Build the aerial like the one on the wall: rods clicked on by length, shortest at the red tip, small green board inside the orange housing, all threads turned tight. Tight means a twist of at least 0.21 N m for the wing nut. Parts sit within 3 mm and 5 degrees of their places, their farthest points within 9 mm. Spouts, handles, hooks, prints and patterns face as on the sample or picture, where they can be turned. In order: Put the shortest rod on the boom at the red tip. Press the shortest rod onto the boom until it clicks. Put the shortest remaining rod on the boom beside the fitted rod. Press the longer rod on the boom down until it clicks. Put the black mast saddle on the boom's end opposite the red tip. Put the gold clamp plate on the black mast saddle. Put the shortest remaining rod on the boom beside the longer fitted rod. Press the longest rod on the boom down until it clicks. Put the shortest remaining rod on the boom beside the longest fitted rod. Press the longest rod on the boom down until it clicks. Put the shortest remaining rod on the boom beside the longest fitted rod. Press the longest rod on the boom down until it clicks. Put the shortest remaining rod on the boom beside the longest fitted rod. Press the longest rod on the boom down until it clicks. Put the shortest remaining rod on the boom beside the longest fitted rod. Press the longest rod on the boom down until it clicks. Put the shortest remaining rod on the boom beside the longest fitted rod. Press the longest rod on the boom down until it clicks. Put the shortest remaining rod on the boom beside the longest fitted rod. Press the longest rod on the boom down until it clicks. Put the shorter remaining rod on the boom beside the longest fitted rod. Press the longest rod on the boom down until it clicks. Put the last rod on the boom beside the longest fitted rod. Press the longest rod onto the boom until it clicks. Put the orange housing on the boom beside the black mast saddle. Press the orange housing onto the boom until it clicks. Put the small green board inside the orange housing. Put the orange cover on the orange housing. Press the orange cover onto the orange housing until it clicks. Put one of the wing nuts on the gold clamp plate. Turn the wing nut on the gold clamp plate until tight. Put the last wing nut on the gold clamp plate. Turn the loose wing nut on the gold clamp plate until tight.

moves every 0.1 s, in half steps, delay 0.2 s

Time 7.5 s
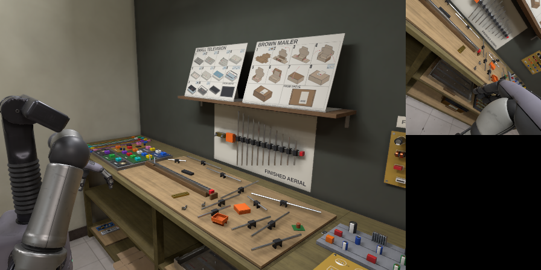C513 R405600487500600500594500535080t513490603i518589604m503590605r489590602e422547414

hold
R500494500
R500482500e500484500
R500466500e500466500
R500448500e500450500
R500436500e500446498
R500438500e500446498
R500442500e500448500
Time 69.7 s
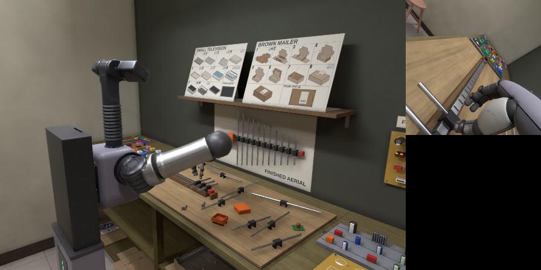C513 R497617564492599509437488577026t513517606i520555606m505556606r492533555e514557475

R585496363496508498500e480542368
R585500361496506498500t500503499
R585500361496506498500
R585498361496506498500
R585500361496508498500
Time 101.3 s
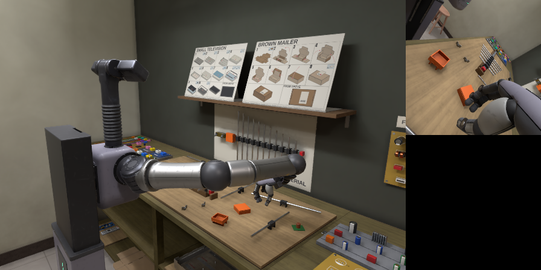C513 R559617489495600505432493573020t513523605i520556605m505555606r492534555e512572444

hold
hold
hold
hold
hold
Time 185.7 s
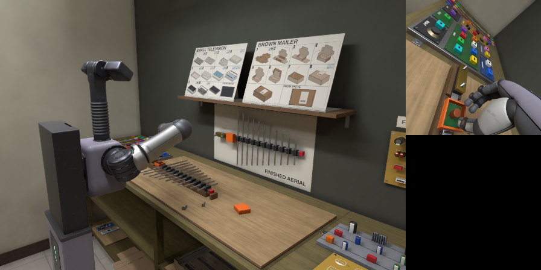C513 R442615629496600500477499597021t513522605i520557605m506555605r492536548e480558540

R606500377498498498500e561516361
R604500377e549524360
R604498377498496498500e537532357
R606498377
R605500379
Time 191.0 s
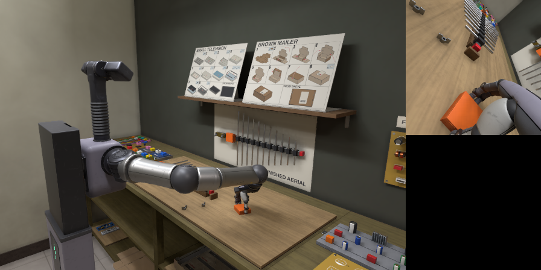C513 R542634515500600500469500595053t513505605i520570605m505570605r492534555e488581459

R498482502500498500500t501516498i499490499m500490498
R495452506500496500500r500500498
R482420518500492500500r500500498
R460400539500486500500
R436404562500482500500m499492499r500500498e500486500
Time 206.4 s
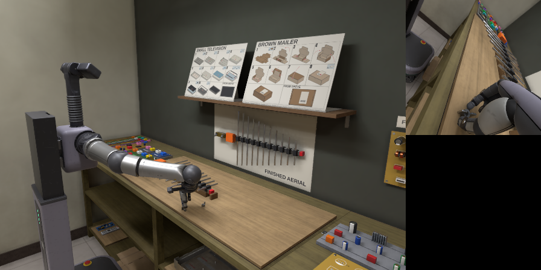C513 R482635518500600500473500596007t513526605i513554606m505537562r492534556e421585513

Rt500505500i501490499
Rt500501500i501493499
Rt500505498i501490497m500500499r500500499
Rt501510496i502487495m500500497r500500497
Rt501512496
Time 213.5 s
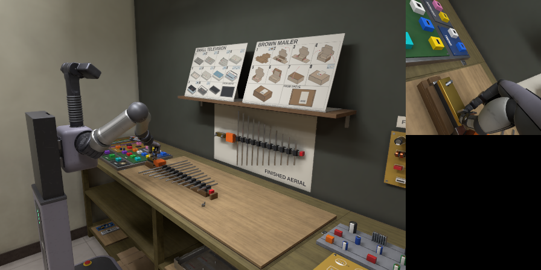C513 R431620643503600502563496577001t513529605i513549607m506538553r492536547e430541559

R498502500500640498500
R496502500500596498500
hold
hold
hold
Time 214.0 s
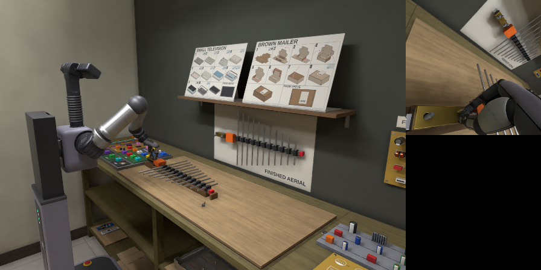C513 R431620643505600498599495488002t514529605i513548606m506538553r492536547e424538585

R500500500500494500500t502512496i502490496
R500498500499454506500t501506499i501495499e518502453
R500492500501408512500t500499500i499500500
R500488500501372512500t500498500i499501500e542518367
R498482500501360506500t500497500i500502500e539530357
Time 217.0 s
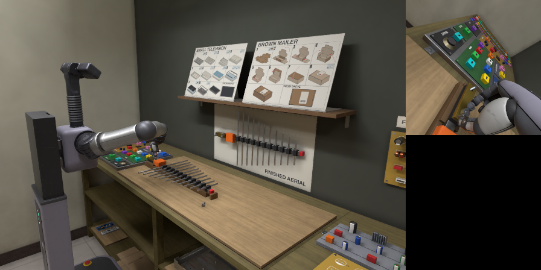C513 R431620642501600499458502591007t512526605i513554606m506536563r492534555e439561551

R498498502500592500500
R498498500500590500500e465436533
R500498500500598500500t502502499
R500498502502612500500i500498500e487472559
R502498502502626498500
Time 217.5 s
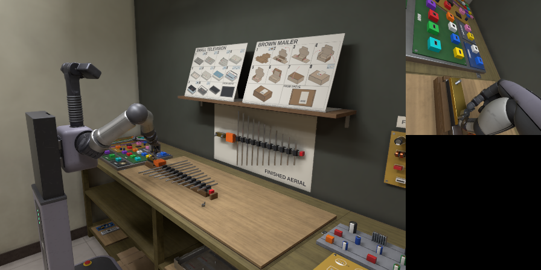C513 R430620642500600499528501596007t511525605i513553605m506536563r492534555e430542554

R500498504502636498500
R500498502502642498500
R500498502502644500500e461482623
R498498500500624500500
R496498500500578500500t500501501
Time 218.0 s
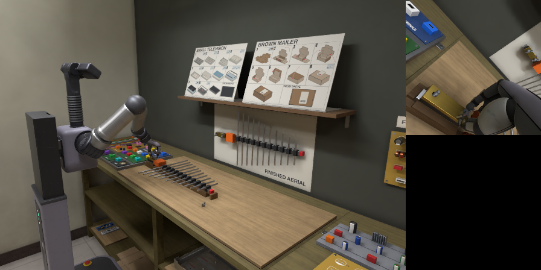C513 R431620643499600500593501536006t513526604i513552605m506536563r492534555e424535572

R496496500500512498500e497502510
R498494500500440500500
R500490498500386500500
R500484498500360500500i499500500e540518369
R496482500500356500500i500501500e547542360
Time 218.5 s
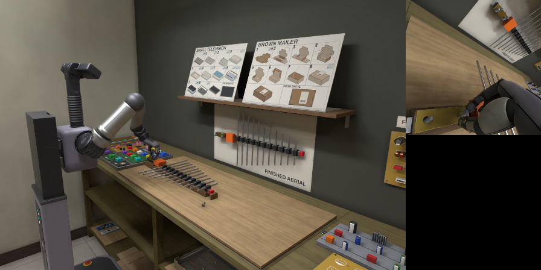C513 R430619643500600500600500494005t512526605i513552605m506536563r492534555e421534582

R496482500500364500500t500500499e544556371
R498484500502374498500
R500488500502384498500
R500492502502394498500t500499500
R500496504500400498500
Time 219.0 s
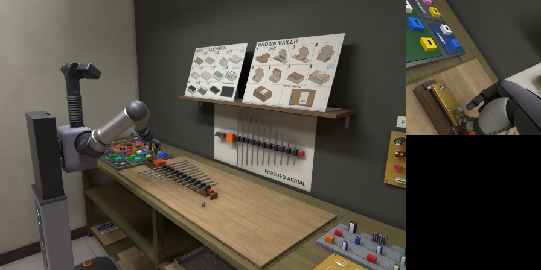C513 R430616642499600499557502582005t513527604i513552605m506536563r492534555e430542555

R500498504500400500500
R500498502500396500500
R500500500500390500500
R498500500502378500500
R496498502502364500500e530552569
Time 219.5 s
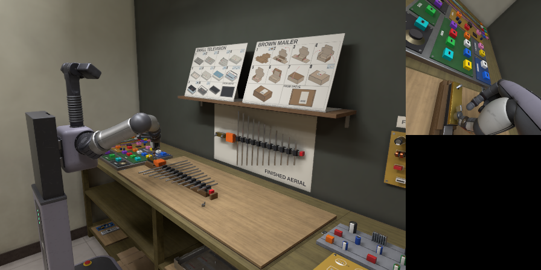C513 R431615643500600499485501599005t512526604i513552605m506536563r492534555e436554548

R496498502502354500500
R496500502502350500500
R496508502500348500500
R496516502500364502500e496522612
R496520502500448502500e500518544
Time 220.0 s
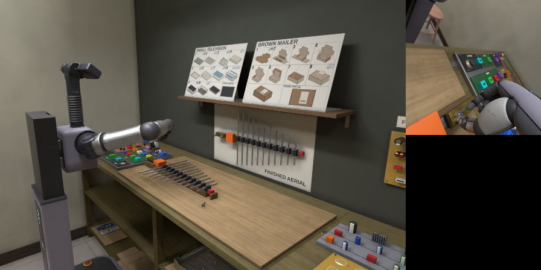C513 R431615642501600499409501541006t512526604i513552605m506536563r492534555e441565564

R498522500500546500500e506508460
R500514496500616498500e507496402
R500506496500644498500e499486381
R498500500500650500500e490484385
R498498502502648500500
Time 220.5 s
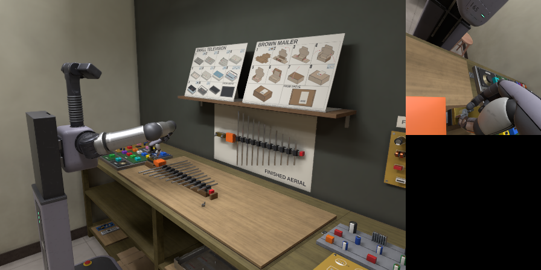C513 R431620643501600500402501520006t512526604i513553605m506536563r492534555e442567569

R496498502502634502500
R496498502504618502500t502500500e472448449
R496498502502608502500
R498498502502602500500e468428497
R498498502502598500500
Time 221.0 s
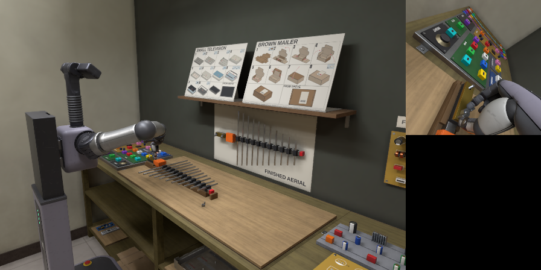C513 R431620642500600499468501595006t512526604i513553605m506536563r492534555e438560550

R498498502502596500500i499499500
R498498502500604500500t502501500
R500498502500614500500
R500498502500626500500
R500498502502638500500i500498499
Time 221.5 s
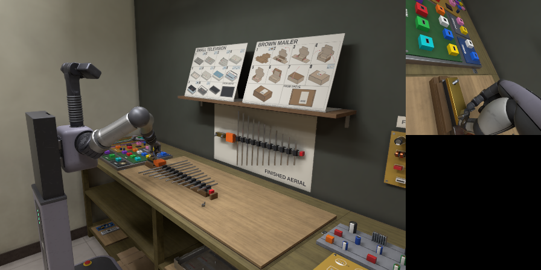C513 R430620642500600499540501592007t512526604i513553606m506536563r492534555e432545553

R500498502502646498500
R500498502502650498500
R498498502500624498500e466492603
R496498500500576498500t500502500
hold
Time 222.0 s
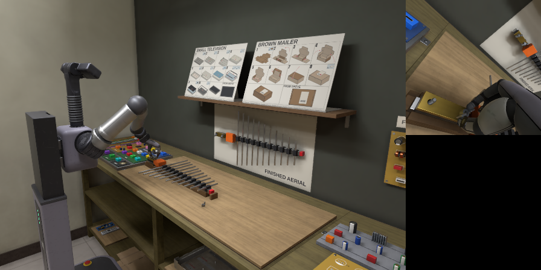C513 R431620643499600500599501515006t513525605i513552605m506536563r492534555e425536577

Rt501502500
Ri499499500
Rt501502500
R500496500500472500500
R500492500500426500500e520500438
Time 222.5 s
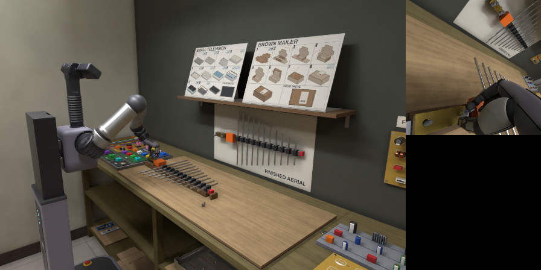C513 R430620643500600500598500481006t513526605i513552605m506536563r492534555e422536584

R500488500500382500500e532508394
R498484498500360500500i500501500e538522367
R496482500500358500500t500500499i500501500e536536365
R496482500500366500500e525538380
R498484502500374500500t500499500e517536405
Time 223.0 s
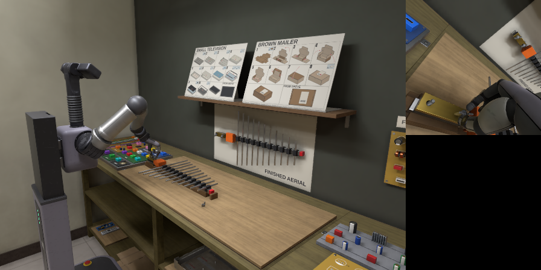C513 R431618643499600500593501537004t513527605i513552605m506536563r492534555e427537570

R500488502502386498500e510532433
R500492502502394498500e518544451
R500496502502400498500e529562467
R500498502500400500500
R500500502500396500500
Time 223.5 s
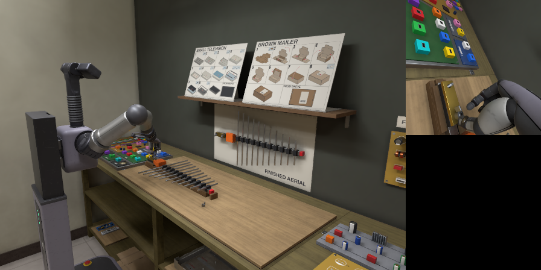C513 R430616642499600499527501596005t513526605i513552605m506536563r492534555e431545550

R498500502500390500500
R498500502502376500500
R496498502502362500500
R496498502502352500500e523540599
R496500502502350500500
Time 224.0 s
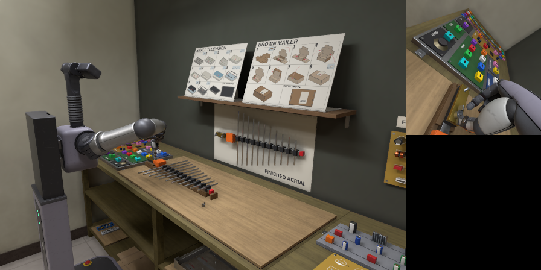C513 R431616642500600498451501587005t513526605i513552605m506536563r492534555e439560552

R496508502500348500500
R496516502500372502500
R496522500500458502500
R498522500500554500500e506508454
R500514496500620498500e507500398
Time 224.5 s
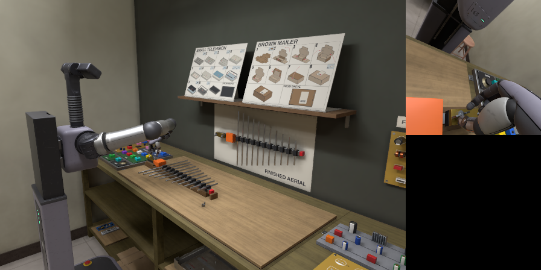C513 R431617643500600500400500497005t513526605i513552605m506536563r492534555e441566575

R500504496500644498500e499490379
R498500498500650500500
R496498502502648500500
R496498502502634500500
R496496502504618500500
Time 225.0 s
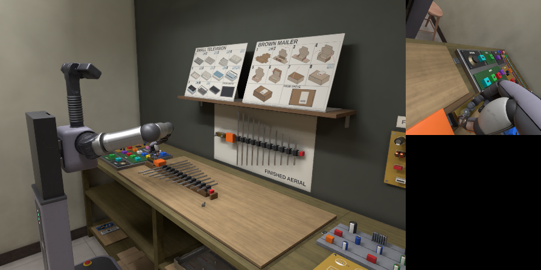C513 R431620642501600499421502562006t512526605i513554605m506536563r492534555e441565559

R498498502502604502500i500498500
R498498502502596502500t501500500
R498498502502590502500
R498498500500586500500
R498498500500590500500e453428552
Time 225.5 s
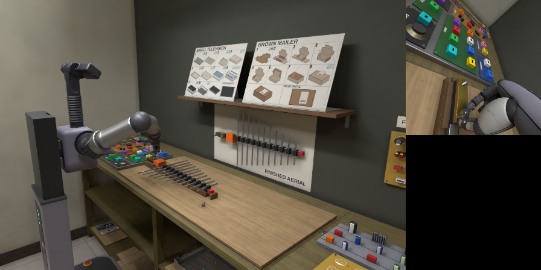C513 R431620643500600499498501600006t512526605i513553606m506536563r492534555e433549551

R498498500500600500500i499499500
R500498502502612500500
R500498502502628500500
R500498502502640498500i500498499
R500498502500648498500
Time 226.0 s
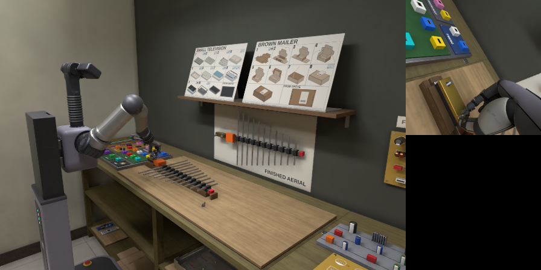C513 R430620642499600499563501577006t512526605i513553606m506536563r492534555e424534562

R498498500500642498500e461498615
R496498500500600498500
hold
R498500500500516500500
Rt501502499
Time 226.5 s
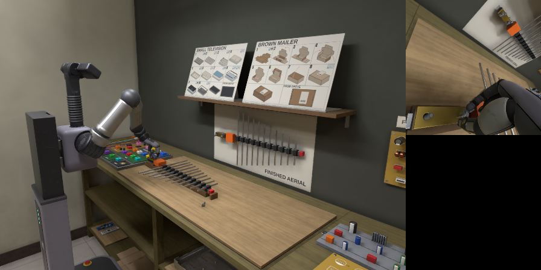C513 R431620643500600500599500488006t512525605i513552605m506536563r492534555e415530585

hold
R498498500
R498496500500484500500
R500494500500440500500t501501500
R500490500500394500500i499500500e528496408
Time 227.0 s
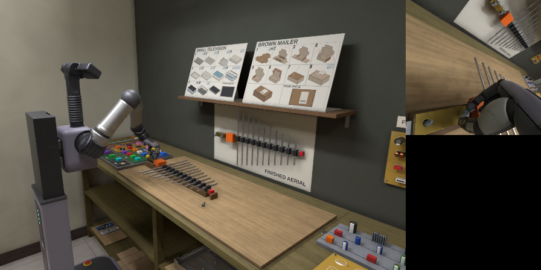C513 R431620643500600500598500481006t512526604i513552605m506536563r492534555e415530587

R498484500500364500500e541508375
R498482498502358500500i500501500
R496482500502368500500t500499500
R498484500500380500500
R498486502500392498500
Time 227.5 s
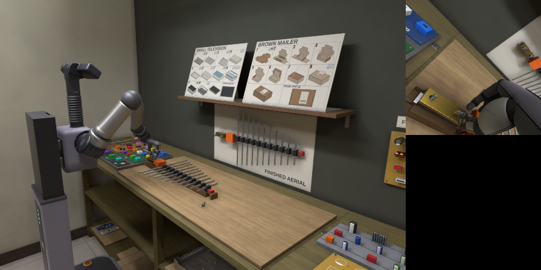C513 R431618643499600500586501550005t513527604i513552605m506536563r492534555e421531569

R500492502502402498500e525536446
R500496502502410498500e538558455
R500498502500412500500
R500500502500406500500
R500500500500398500500
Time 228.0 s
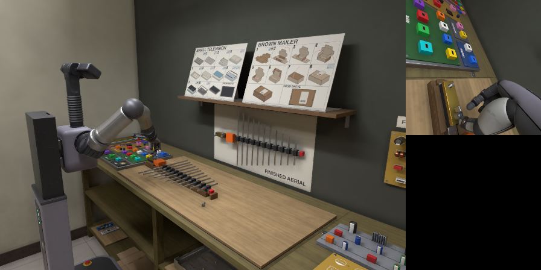C513 R430616642499600500524500597006t513526604i513553605m506536563r492534555e427539553

R498500500500388500500
R498498502500372498500
R496498502502360500500
R496498502502352500500
R496502502502350502500e514532614
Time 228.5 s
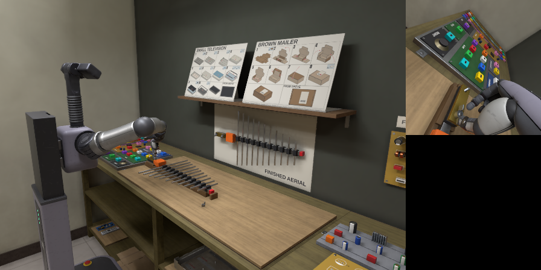C513 R431616642500600498449502586006t513526604i513553605m506536563r492534555e438559552

R496508502502348500500
R496516502500378502500
R498522500500468500500
R498522498498562500500e507506450
R500514496500624498500e507498396
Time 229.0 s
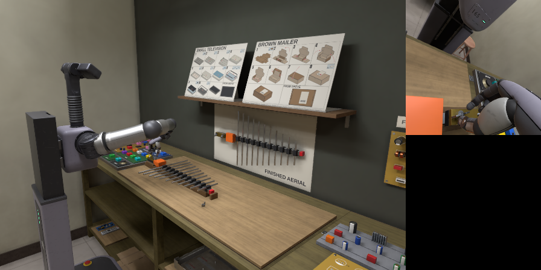C513 R431617643500600500400500496006t513526604i513553605m506536563r492534555e441565575

R498504496500646500500
R498500500500650500500t500501500i500498500
R496498502502646500500t501505499i501494498m500500498r500500499
R496498502502628500500t501509498i501490497m500500497r500500497
R496496502504612500500t501509498i501490497e465436461
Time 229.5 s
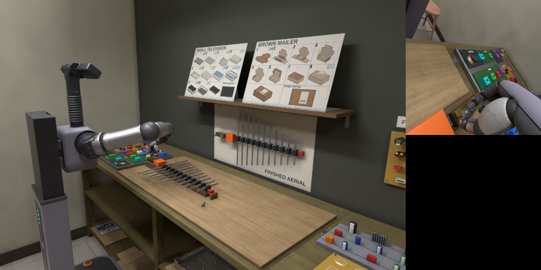C513 R431620642501600499423502564006t512526604i513553605m506536563r492534555e441564559

R498496502502600502500m500500497e463426487
R498496502502592502500r500500498
R498496500502586502500t502505499i501494499m500500497r500500498e445400533
R498498500500582500500t502504499i501496499r500500498e452420538
R498498500500588500500t501502500i500497500m500500498r500501498e471454535
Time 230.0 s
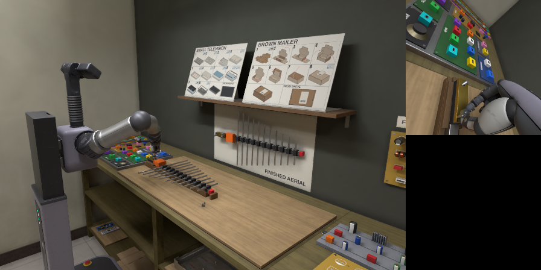C513 R431620643500600499497501600002t511529604i513550605m506537559r492534552e433549551

R498498502500600500500t501501500i500497499r500501499
R500498502502614500500i500498499m500500501r500500501
R500498502502628498500t501500500i500498499r500500502
R500498502502640498500t501501500m499500502r500500502e466470613
R500498502500646498500i500498500m499500502r500500502
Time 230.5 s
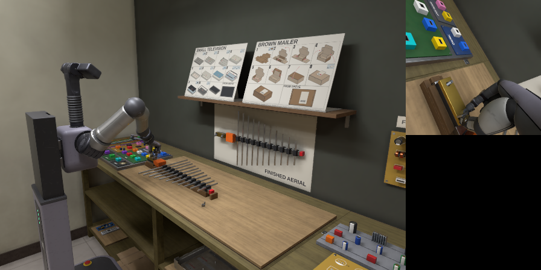C513 R430620642499600499562501579003t512528604i513551605m506537556r492535550e426536561

R498498500500644500500t501501500m500500502
R496498500500604500500i500499500m500500502r500500502e474500584
R496498500500556498500i500499500
hold
R498498500500504500500
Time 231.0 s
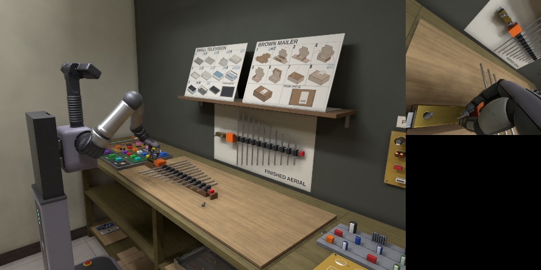C513 R431620643499600500599501490004t511527605i513551605m505537560r492534553e418532584

Rt502500500i500500499m500500501
hold
R498498500500494500500
R500496500500456500500t501500500
R500492500500408500500e523498420
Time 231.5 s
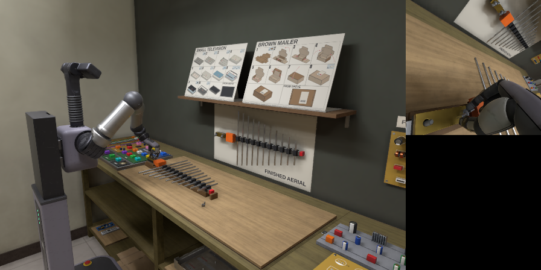C513 R431620643499600500598501481004t511527605i513551605m505537561r492535554e418532586

R498486500500370500500t501502499i500498500e537508383
R496482498500356500500t501499500i500502501m500500501r500499502e543524363
R498482498502362498500
R498484500502374498500m500500501
R498486502502386500500i499500500
